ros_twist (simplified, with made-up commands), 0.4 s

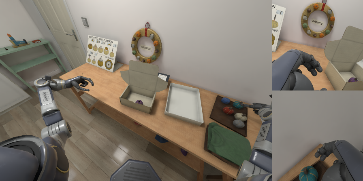R 560 -702 891, 76 6 -64, 8 -100 0, 68, tips 15 5 124, 24 87 126, 6 88 125, -10 41 66, -21 39 59. L 518 378 975, -8 -86 -50, -95 22 -23, 35, tips 15 -22 124, 24 -71 125, 6 -72 125, -10 -40 66, -21 -39 60. Base. Camera 113 10 1398, 69 9 -72, 12 -99 0

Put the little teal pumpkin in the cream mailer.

right_twist: {linear: {x: 0.058, y: -0.009, z: -0.076}, angular: {x: 0.00, y: 0.00, z: 0.00}}
right_gripper: {position: 0.068}
right_thumb: {thumb_x: 0.000, thumb_y: 0.000, thumb_z: 0.000}
right_index: {index_x: 0.000, index_y: 0.000, index_z: 0.000}
right_middle: {middle_x: 0.000, middle_y: 0.000, middle_z: 0.000}
right_ring: {ring_x: 0.000, ring_y: 0.000, ring_z: 0.000}
right_little: {little_x: 0.000, little_y: 0.000, little_z: 0.000}
left_twist: {linear: {x: 0.000, y: 0.000, z: 0.000}, angular: {x: 0.00, y: 0.00, z: 0.00}}
left_gripper: {position: 0.035}
left_thumb: {thumb_x: 0.000, thumb_y: 0.000, thumb_z: 0.000}
left_index: {index_x: 0.000, index_y: 0.000, index_z: 0.000}
left_middle: {middle_x: 0.000, middle_y: 0.000, middle_z: 0.000}
left_ring: {ring_x: 0.000, ring_y: 0.000, ring_z: 0.000}
left_little: {little_x: 0.000, little_y: 0.000, little_z: 0.000}
cmd_vel: {linear: {x: 0.000, y: 0.000}, angular: {z: 0.000}}
